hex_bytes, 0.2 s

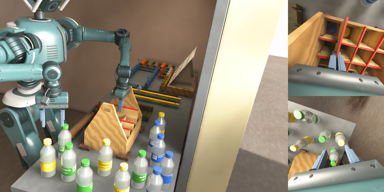R -286 531 873, 0 100 0, -96 0 -27, 56. L -50 633 1256, 0 100 0, -25 0 -97, 3. Base. Camera 1539, 5 40 92, 99 -12 0

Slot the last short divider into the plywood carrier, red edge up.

8008008008008008007CE7FF7FF934800800800FFF800800800
